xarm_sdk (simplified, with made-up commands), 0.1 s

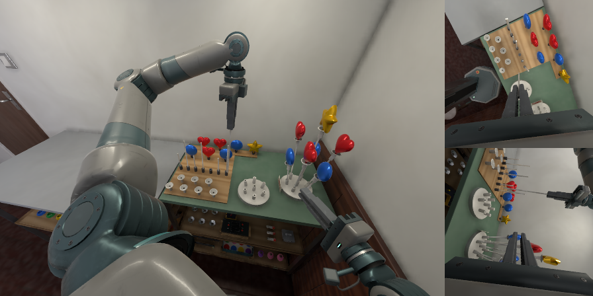R 500 86 240, 52 84 -12, 6 10 99, 9. L 495 414 357, -1 2 -100, 93 37 -1, 5. Base. Head 46 38. Camera 113 65 650, 54 57 -62, 72 -69 0
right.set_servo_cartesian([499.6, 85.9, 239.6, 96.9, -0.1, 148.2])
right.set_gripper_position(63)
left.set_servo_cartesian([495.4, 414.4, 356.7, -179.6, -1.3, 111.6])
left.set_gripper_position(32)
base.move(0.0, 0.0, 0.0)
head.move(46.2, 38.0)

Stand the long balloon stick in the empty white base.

right.set_servo_cartesian([499.6, 85.9, 239.8, 96.9, -0.1, 148.3])
right.set_gripper_position(65)
left.set_servo_cartesian([521.5, 353.9, 356.3, -180.0, -0.4, 111.1])
left.set_gripper_position(0)
base.move(-0.1, 0.1, 0.0)
head.move(46.0, 38.0)
